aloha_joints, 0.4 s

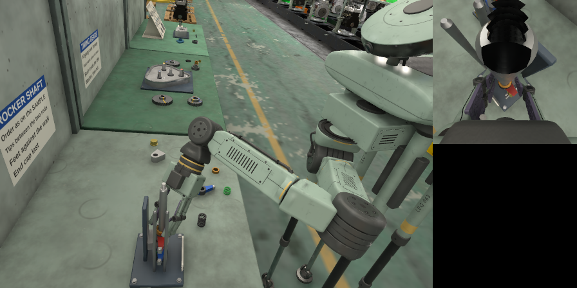R joints -60 102 79 120 -71 -98 -95, 745 71 137, 46 35 -82, 60 -80 0, 40. Torso joints 606. Base. Camera 833 528 689, -33 -77 -55, -94 31 13
[-1.045, 1.783, 1.378, 2.093, -1.238, -1.704, -1.665, 0.33, 0.606, 0.000, 0.000, 0.000]

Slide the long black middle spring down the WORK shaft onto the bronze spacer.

[-1.043, 1.794, 1.354, 2.100, -1.259, -1.722, -1.670, 0.33, 0.606, 0.000, 0.000, 0.000]
